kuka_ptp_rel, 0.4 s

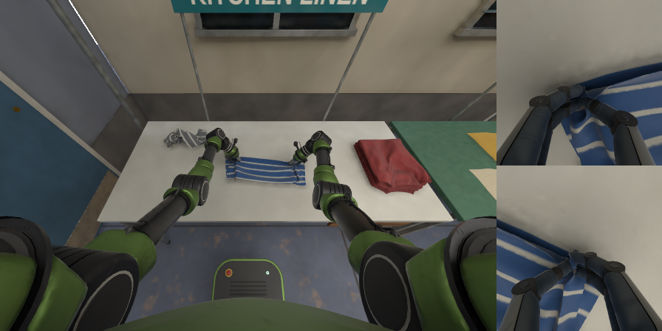R joints 13 39 46 35 -97 48, 697 -288 803, 25 1 -97, 40 -91 9, 0, tips 0 -16 142, 12 -3 143, -12 -2 144. L joints -6 42 40 37 -83 62, 721 92 803, 25 -1 -97, -39 -92 -9, 0, tips 0 7 142, 12 -3 145, -12 -2 145. Torso joints 625. Base. Head 0 55. Camera 108 -1 1620, 57 0 -82, 0 -100 0

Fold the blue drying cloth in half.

R: PTP_REL {A1 0.47, A2 0.66, A3 -1.05, A4 -0.12, A5 0.06, A6 -0.62}
R: GRIP(42.7)
R: SET_thumb({thumb_x 0.0, thumb_y -20.4, thumb_z 6.4})
R: SET_index({index_x 0.0, index_y 27.9, index_z 4.3})
R: SET_middle({middle_x 0.0, middle_y 27.7, middle_z 4.3})
L: PTP_REL {A1 0.52, A2 0.59, A3 -1.12, A4 0.01, A5 0.12, A6 -0.74}
L: GRIP(43.2)
L: SET_thumb({thumb_x 0.0, thumb_y 27.0, thumb_z 6.5})
L: SET_index({index_x 0.0, index_y -25.7, index_z 4.4})
L: SET_middle({middle_x 0.0, middle_y -27.4, middle_z 4.4})
